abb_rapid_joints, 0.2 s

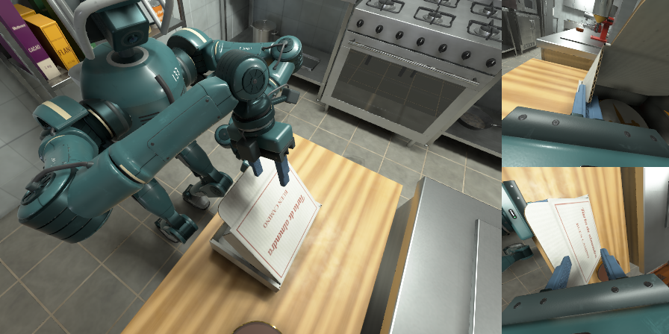R joints 115 23 -80 86 -87 102 -22, 502 -76 1071, 35 0 -94, 93 -7 35, 55. L joints 105 17 -118 122 -165 95 119, 512 36 921, 98 -1 -19, 0 -100 0, 2. Torso joints 254. Base. Camera 589 -324 1458, -27 51 -82, 85 53 5
T_ROB_R: MoveAbsJ [114.8,22.9,-80.0,86.4,-86.8,101.9,-21.6], vmax, fine, tool0;
T_ROB_R: g_MoveTo 55.1;
T_ROB_L: MoveAbsJ [105.1,16.7,-117.9,122.4,-164.5,95.2,119.3], vmax, fine, tool0;
T_ROB_L: g_MoveTo 2.3;
Set_torso [253.8];
Set_base [0.0,0.0,0.0];

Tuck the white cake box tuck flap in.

T_ROB_R: MoveAbsJ [113.9,21.9,-79.9,89.8,-86.7,101.3,-20.8], vmax, fine, tool0;
T_ROB_L: MoveAbsJ [105.1,16.7,-117.8,122.2,-164.1,94.8,119.1], vmax, fine, tool0;
T_ROB_L: g_MoveTo 3.1;
Set_base [-0.1,0.1,0.0];
